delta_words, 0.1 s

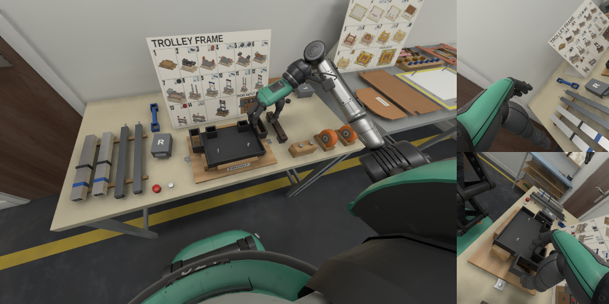R 141 376 378, -3 100 -9, -95 -6 -29, 54, tips 15 12 125, 23 81 125, 6 81 125, -10 40 66, -21 39 59. L -432 181 203, 4 97 25, -14 26 -96, 96, tips 15 12 123, 21 -106 124, 4 -106 125, -13 -107 122, -28 -104 102. Base. Head -17 47. Camera 1243, 4 83 55, 100 -5 0

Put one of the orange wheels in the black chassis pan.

R right 22 up 1 near 3 tipaway 2 close 5t500504500i500496500m500497500r500500500l500500500 L right 0 B500500500
